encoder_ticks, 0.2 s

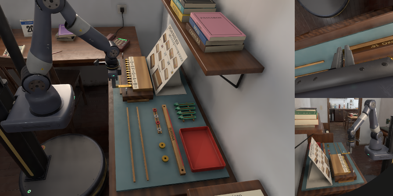R joints -18 29 107 0 45 18, 402 112 98, -1 -1 -100, -1 100 -1, 7. Torso joints 475. Base. Camera 444 -788 830, 12 72 -68, 99 -13 4
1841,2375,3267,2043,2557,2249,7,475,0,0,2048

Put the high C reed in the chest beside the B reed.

1841,2410,3276,2045,2511,2248,0,475,0,0,2048
